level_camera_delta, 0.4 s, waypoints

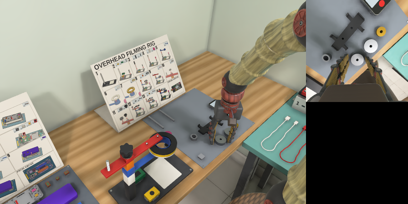R 274 771 702, 0 100 0, 100 0 -5, 59. Base. Camera 795, 0 64 77, 100 0 0

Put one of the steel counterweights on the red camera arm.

R501500500500500500476 B500500500
